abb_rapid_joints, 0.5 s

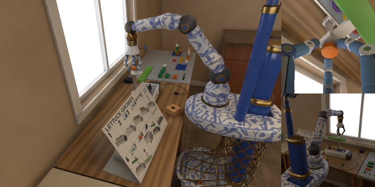R joints -8 30 -16 73 8 78 -113, 583 -23 258, 0 -1 -100, -27 96 -1, 37, tips 0 -26 147, 23 13 146, -23 14 146. Torso joints 509. Base. Camera 168 1067 757, 28 -81 -52, -95 -30 -4
MoveAbsJ [-7.8,30.5,-16.1,72.6,7.9,77.9,-113.3], vmax, fine, tool0;
g_MoveTo 36.8;
Set_thumb [0.0,-26.1,146.8];
Set_index [22.7,13.2,146.4];
Set_middle [-23.0,13.6,146.2];
Set_torso [509.2];
Set_base [0.0,0.0,0.0];

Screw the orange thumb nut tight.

MoveAbsJ [-0.9,29.6,-5.1,72.9,2.0,77.3,-159.6], vmax, fine, tool0;
g_MoveTo 36.9;
Set_index [23.4,13.4,146.5];
Set_middle [-23.1,13.7,146.1];
Set_base [0.0,-0.1,0.0];
